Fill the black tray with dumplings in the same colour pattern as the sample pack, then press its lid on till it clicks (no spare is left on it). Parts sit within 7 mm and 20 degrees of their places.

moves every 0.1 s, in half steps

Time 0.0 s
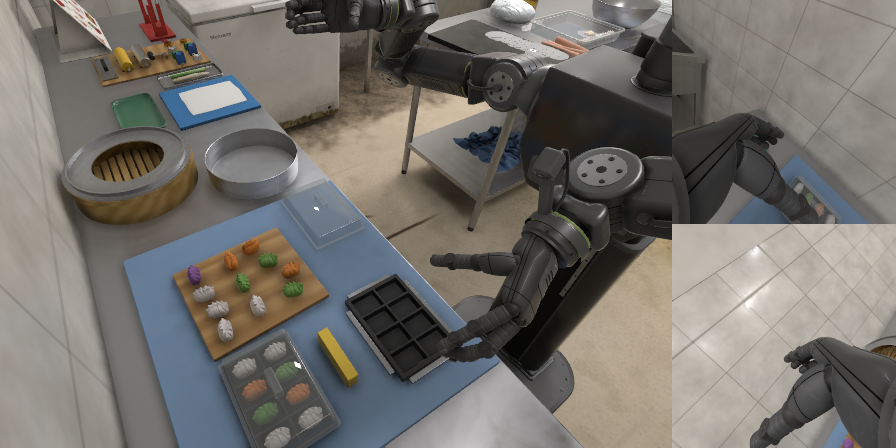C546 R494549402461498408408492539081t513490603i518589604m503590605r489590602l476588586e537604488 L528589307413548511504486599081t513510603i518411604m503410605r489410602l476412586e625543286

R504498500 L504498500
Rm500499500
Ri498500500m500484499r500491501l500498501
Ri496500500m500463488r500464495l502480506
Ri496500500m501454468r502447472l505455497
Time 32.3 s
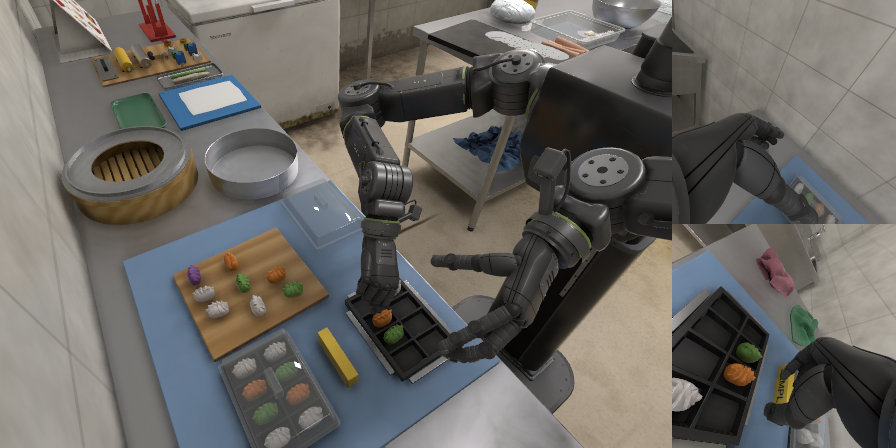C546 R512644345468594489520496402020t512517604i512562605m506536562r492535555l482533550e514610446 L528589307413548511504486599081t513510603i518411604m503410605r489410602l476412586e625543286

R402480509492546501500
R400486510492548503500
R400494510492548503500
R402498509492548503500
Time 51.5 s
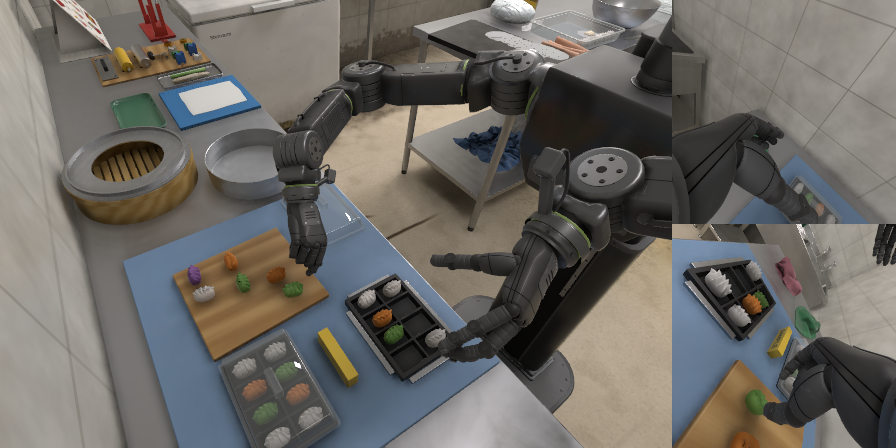C546 R482643364472594481548496412020t513517605i513562606m505536562r492533556l482533550e516603457 L528589307413548511504486599081t513510603i518411604m503410605r489410602l476412586e625543286

R408516529500494502500
R430514523
R461508513
hold
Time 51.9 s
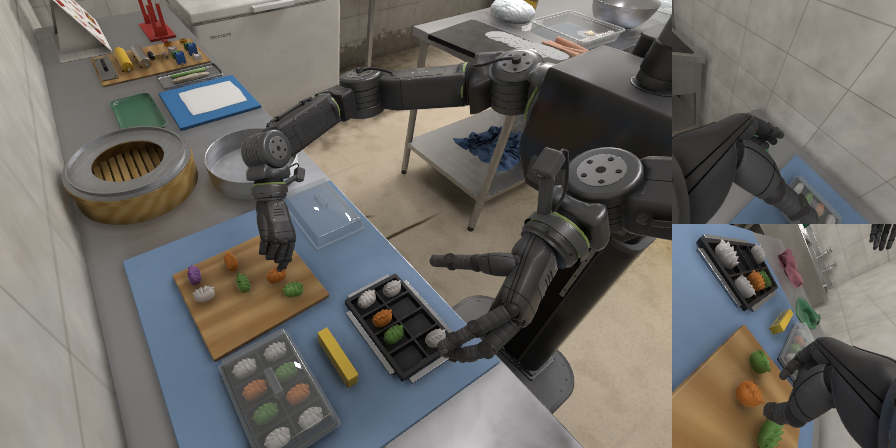C546 R470645367472594480550496414020t513517605i513562606m505536562r492533556l482533550e514605453 L528589307413548511504486599081t513510603i518411604m503410605r489410602l476412586e625543286

R498500502500500502500
R502498500
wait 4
R502498500
hold
hold
hold
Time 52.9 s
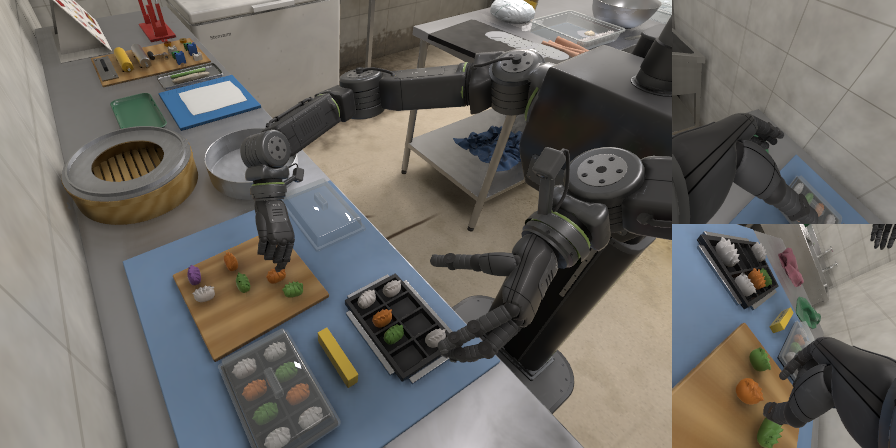C546 R469645367471594480550497414020t513517605i513562606m505536562r492533556l482533550e514605452 L528589307413548511504486599081t513510603i518411604m503410605r489410602l476412586e625543286

R504520502t500499500i500501500e500502498
R506542502
R504556502
R504552502
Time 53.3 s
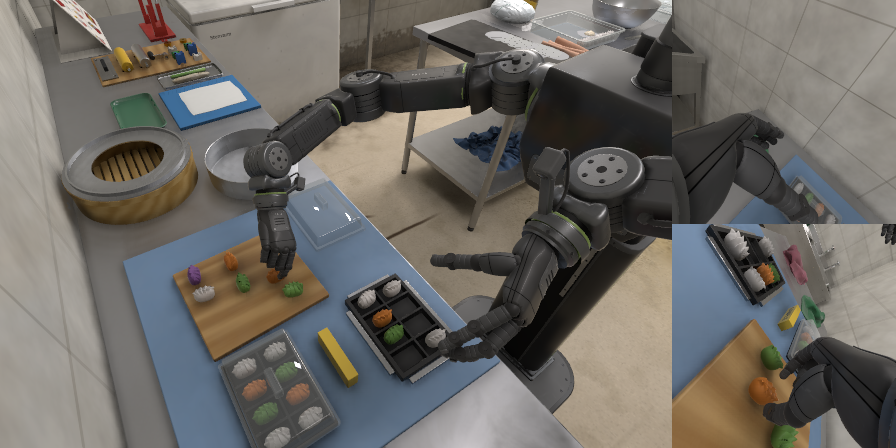C546 R470652367472594480550497414021t513516605i513563606m505536562r492533556l482533550e515607452 L528589307413548511504486599081t513510603i518411604m503410605r489410602l476412586e625543286

R502534502
hold
R504502500
hold
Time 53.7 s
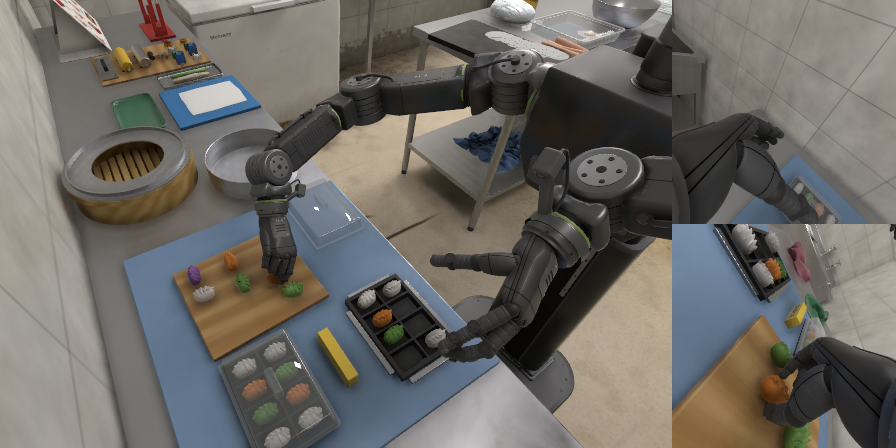C546 R470656368471594480550497414021t513516605i513563606m505536562r492533556l482533550e515608452 L528589307413548511504486599081t513510603i518411604m503410605r489410602l476412586e625543286

hold
Rt500503500i500497500
Rt500506500i500494500
R502498500
Rt500505500i500494500
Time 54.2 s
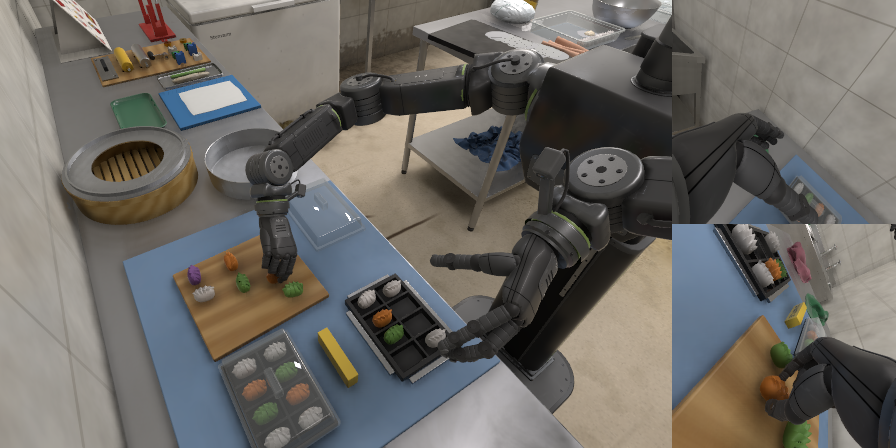C546 R470656368471594480550497414013t513521605i513557606m505536562r492533556l482533550e515608452 L528589307413548511504486599081t513510603i518411604m503410605r489410602l476412586e625543286

Rt500505500i500495500
Rt500504499i500495499m500500499r500500499l500500499
R502494500t500505499i500494499m500500498r500500498l500500498
R504470500t500505499i500494499m500500497r500500497
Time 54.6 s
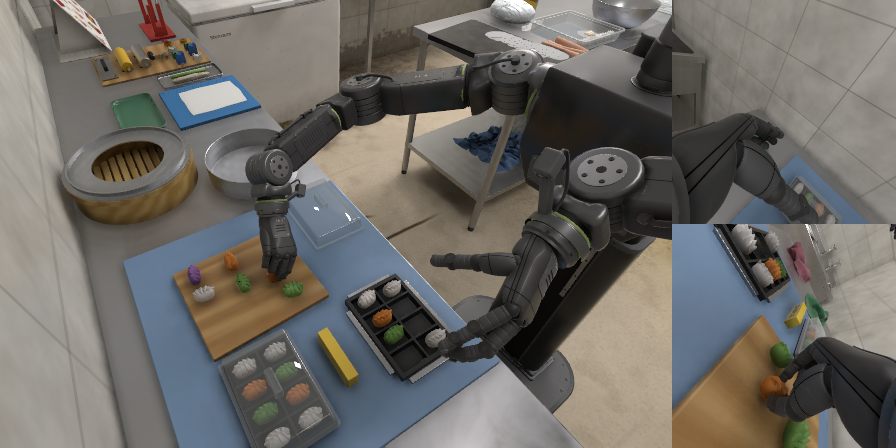C546 R470655368471594480550497414007t513525604i513553605m505536561r492533554l482533549e515608452 L528589307413548511504486599081t513510603i518411604m503410605r489410602l476412586e625543286

R506442500l500500498
R514430497m500500498
R521436492r500501499l500501499
R519458493
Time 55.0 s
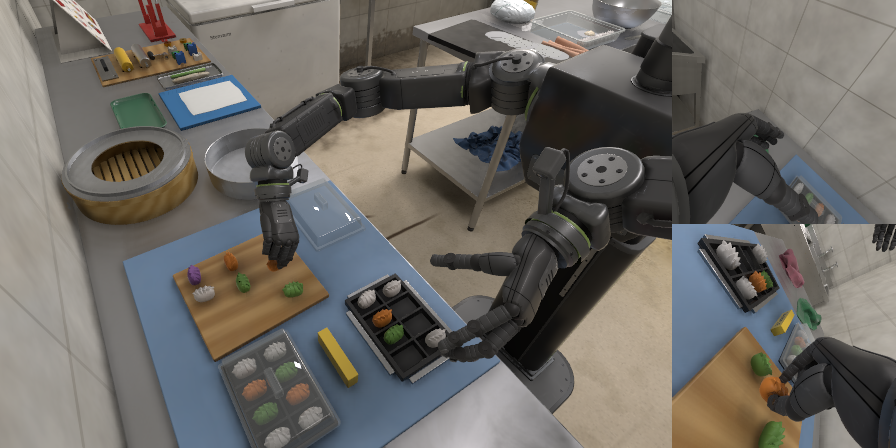C546 R472644367471594480550497414006t513526604i513551605m505536558r492534552l482533547e515605454 L528589307413548511504486599081t513510603i518411604m503410605r489410602l476412586e625543286

Rt500502500i500498500m500500501
R506494500r500500501l500500501
Rm500500502
Rt500503499
Rr500500501l500499501
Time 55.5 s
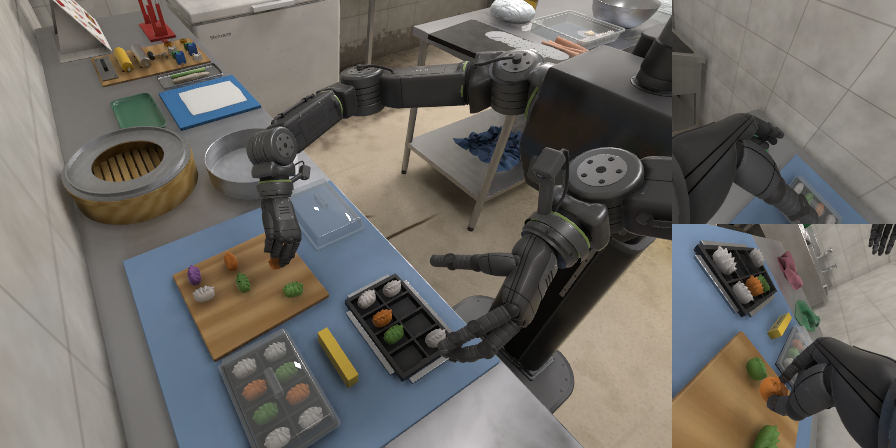C546 R473643367471594480550497414007t513525605i513552606m505536560r492534553l482534548e515604454 L528589307413548511504486599081t513510603i518411604m503410605r489410602l476412586e625543286

Rm500500501
R518496495t500503500
R545492485r499500501
R578488472502498500500e503490514
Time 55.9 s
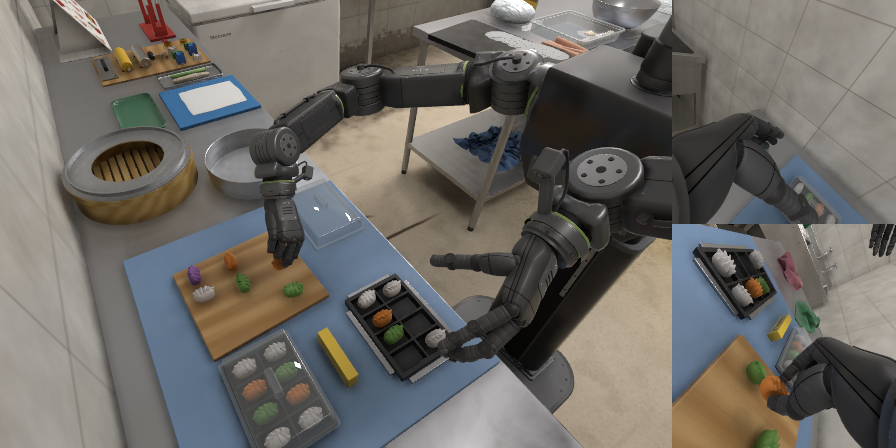C546 R475643366471594480550497413006t513526605i513552606m505536561r492534554l482533549e515604455 L528589307413548511504486599081t513510603i518411604m503410605r489410602l476412586e625543286

R605484462502496500500r500500501e501488510
R619484457
R625486454500496498500i500496499l501500501
R627490454
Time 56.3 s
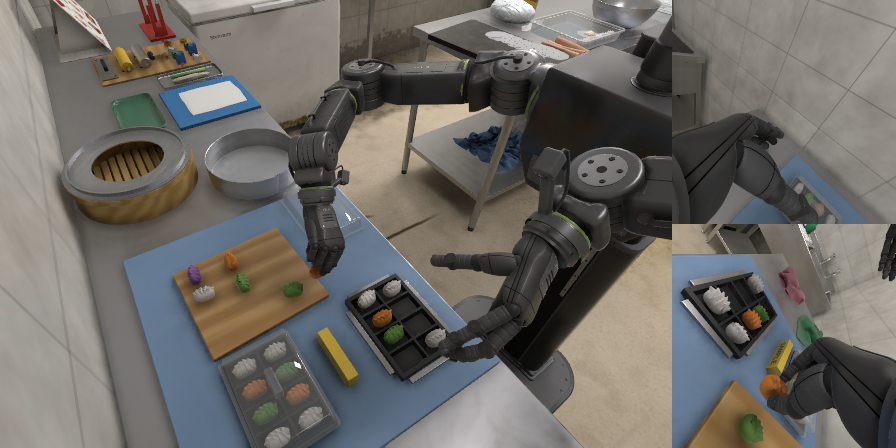C546 R494641359471594481551498414006t513526605i513552606m505536561r492534555l482533549e515602456 L528589307413548511504486599081t513510603i518411604m503410605r489410602l476412586e625543286

R627494454500496498500
R627500454500496498500
R627506454500496498500m500500501
R625514456500496498500
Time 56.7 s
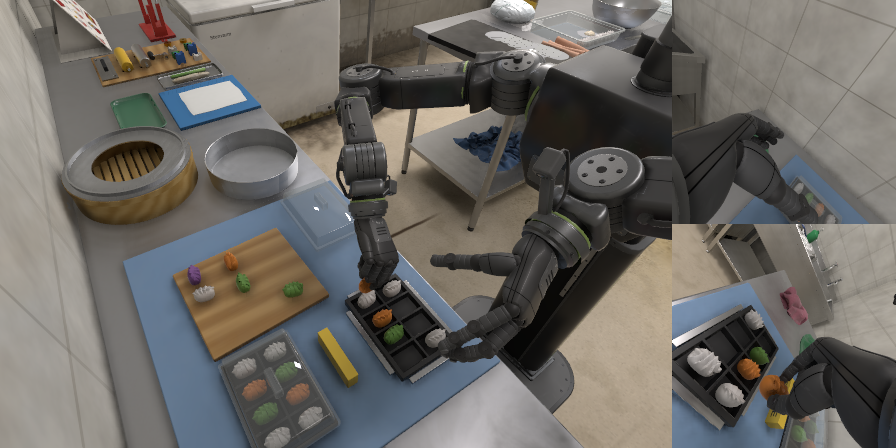C546 R516641351472594480553498415006t513526605i513552606m505536561r492534555l482533550e514604452 L528589307413548511504486599081t513510603i518411604m503410605r489410602l476412586e625543286

R619520459502496498500e490518445
R600526464
R572534474500496498500
R547542484
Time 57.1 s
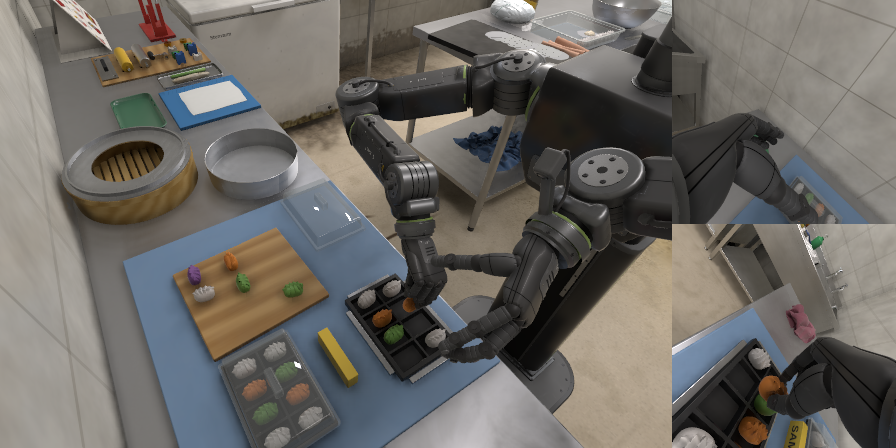C546 R534645344474594481555498416006t513526605i513552606m505536562r492534555l482533550e513608443 L528589307413548511504486599081t513510603i518411604m503410605r489410602l476412586e625543286

R526550494
R512554499
R504552500
R502542502
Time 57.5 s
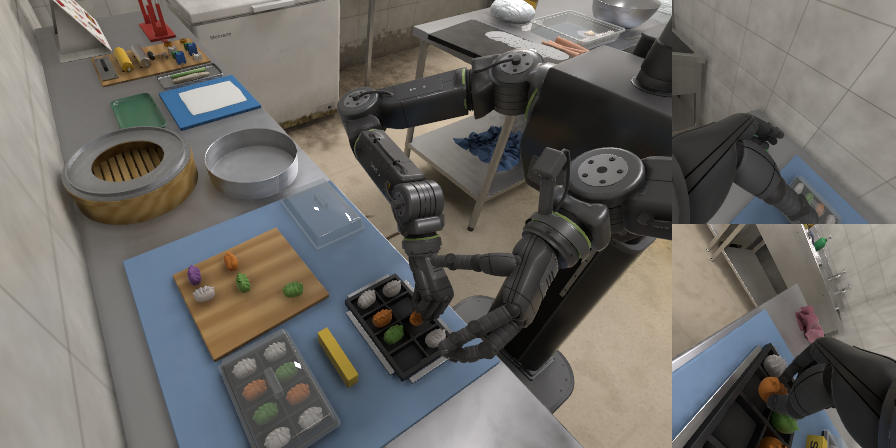C546 R537654343474595480555497417006t513526605i513551606m505536562r492534555l482533550e514613441 L528589307413548511504486599081t513510603i518411604m503410605r489410602l476412586e625543286

hold
hold
hold
hold
